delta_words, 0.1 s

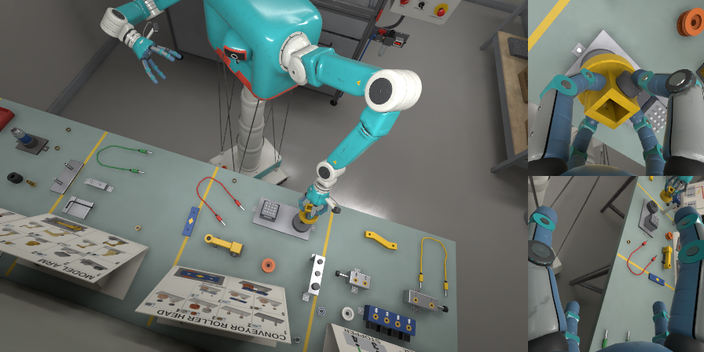R -297 758 793, 77 51 -37, -45 3 -89, 126, tips 0 -73 123, 72 0 123, 0 72 123, -72 0 123. L 250 922 306, -10 93 -34, -27 -36 -89, 42, tips 0 28 122, 22 0 123, 0 -27 123, -23 0 123. Base. Camera 1080, 8 90 43, 100 -9 0

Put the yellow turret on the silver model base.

R right 0 L left 6 down 28 near 9 tipaway 1 ccw 1 tipright 2 close 15t500480492i469503479m498529485r531503480 B500500500
